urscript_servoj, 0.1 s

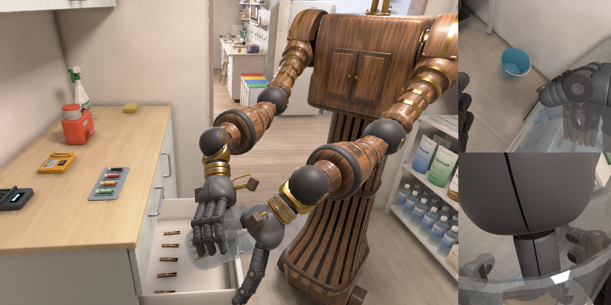R joints 57 -11 36 -152 55 163, 843 18 478, 52 55 -65, 76 5 65, 76, tips 0 -52 144, 23 40 146, 0 42 147, -23 44 147. L joints 52 -10 42 17 -48 86, 867 37 464, 68 -38 -63, -20 -92 34, 126, tips 0 79 143, 23 -74 147, 0 -74 147, -23 -74 147. Torso joints 781. Camera 1178 305 922, -69 -56 -46, -64 77 2
servoj([0.9958, -0.1945, 0.6241, -2.6487, 0.9673, 2.8526]) # right
rq_move(101) # right
set_thumb([0.000, -0.052, 0.144]) # right
set_index([0.023, 0.040, 0.146]) # right
set_middle([0.000, 0.042, 0.147]) # right
set_ring([-0.023, 0.044, 0.147]) # right
servoj([0.9102, -0.1768, 0.7330, 0.2897, -0.8303, 1.5028]) # left
rq_move(0) # left
set_thumb([0.000, 0.079, 0.143]) # left
set_index([0.023, -0.074, 0.147]) # left
set_middle([0.000, -0.074, 0.147]) # left
set_ring([-0.023, -0.074, 0.147]) # left
set_torso([0.781])

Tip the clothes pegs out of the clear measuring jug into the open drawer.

servoj([0.9903, -0.1959, 0.6396, -2.6607, 0.9730, 2.8617]) # right
rq_move(131) # right
set_thumb([0.000, -0.029, 0.144]) # right
set_index([0.023, 0.024, 0.144]) # right
set_middle([0.000, 0.027, 0.145]) # right
set_ring([-0.023, 0.029, 0.145]) # right
servoj([0.9112, -0.1790, 0.7331, 0.2500, -0.8316, 1.5293]) # left
rq_move(12) # left
set_thumb([0.000, 0.071, 0.147]) # left
